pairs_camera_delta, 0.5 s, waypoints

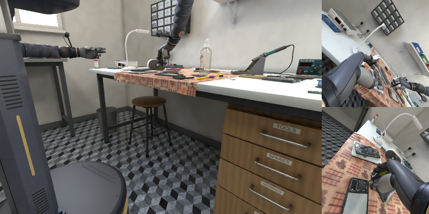R 9 -254 973, -6 91 41, -52 -38 76, 23, tips 15 28 125, 24 66 125, 6 66 125, -10 41 64, -21 39 59. L -383 -367 1048, 97 7 -23, -24 28 -93, 35, tips 15 -22 124, 24 -72 125, 6 -72 125, -10 -40 66, -22 -39 59. Base. Camera 856, 0 -96 -29

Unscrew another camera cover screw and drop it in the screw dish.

R: position x=-3 y=+6 z=+1 rotation rx=-0.1 ry=+45.4 rz=+14.0 grip=-1 thumb thumb_x=+0 thumb_y=+0 thumb_z=+0 index index_x=+0 index_y=+0 index_z=+0 middle middle_x=+0 middle_y=+0 middle_z=+0 ring ring_x=+0 ring_y=+0 ring_z=+1 little little_x=+0 little_y=+0 little_z=+0 | L: position x=+1 y=+0 z=+1 rotation rx=-0.1 ry=+0.0 rz=+0.0 grip=-1 thumb thumb_x=+0 thumb_y=+0 thumb_z=+0 index index_x=+0 index_y=+0 index_z=+0 middle middle_x=+0 middle_y=+0 middle_z=+0 ring ring_x=+0 ring_y=+0 ring_z=+0 little little_x=+0 little_y=+0 little_z=-1 | base forward=+0 left=+0 turn_left=+0.0
